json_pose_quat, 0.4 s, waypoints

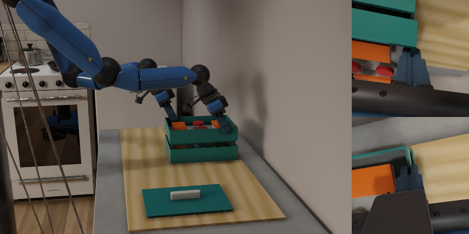R 747 -157 133, 44 -1 -90, -2 -100 0, 4. L 580 13 132, 43 -1 -90, 2 100 0, 4. Base. Camera 346 -1630 627, 14 95 -28, 99 -15 -1
{"right": {"position": [0.747, -0.157, 0.133], "rotation": [0.001, 0.974, -0.010, 0.227], "gripper": 0.004}, "left": {"position": [0.580, 0.013, 0.132], "rotation": [0.223, 0.011, 0.975, -0.004], "gripper": 0.004}, "base": [0.000, 0.000, 0.000]}

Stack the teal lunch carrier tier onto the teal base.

{"right": {"position": [0.747, -0.161, 0.118], "rotation": [0.000, 0.975, -0.010, 0.223], "gripper": 0.000}, "left": {"position": [0.582, 0.007, 0.116], "rotation": [0.230, 0.019, 0.973, -0.009], "gripper": 0.000}}
